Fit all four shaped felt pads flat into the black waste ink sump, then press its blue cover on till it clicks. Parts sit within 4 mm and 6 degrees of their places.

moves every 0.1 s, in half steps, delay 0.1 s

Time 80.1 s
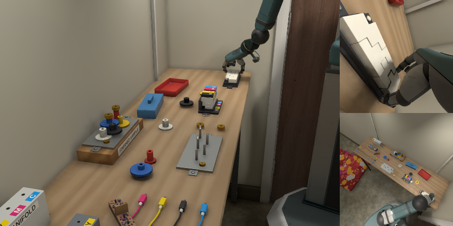C523 R575616642513587547404500527041t515509624i515584625m506544568e621487587

Rm500500505
Rm500499504
hold
hold
R499480496t500490500i500511500
R491462490499500503500
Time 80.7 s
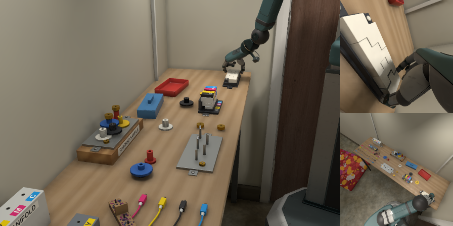C523 R575615642513587547404500527041t515508624i515585625m506543574e621486586

R466458467495498504500
R441466441491494505500
R427476429489492506500
R422486426487492506500
R421494424487494506500
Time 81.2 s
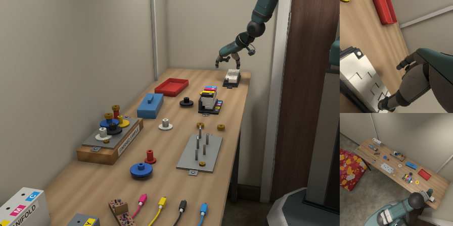C523 R562606629507591541403497523055t515499624i515595625m506543574e618480576

R421498422487494506500
R419498423487494504500
R421500422487494504500
R421500422487494504500
R418498421487494504500
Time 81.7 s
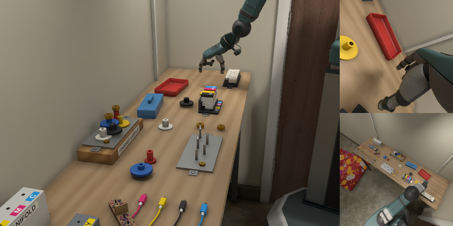C523 R541606609501595530402495518055t515499624i515595625m506543574e609482567

R418498421486496502500
R421500422486496502500
R421498422488496502500
R421500422488496502500
R421498422486498502500
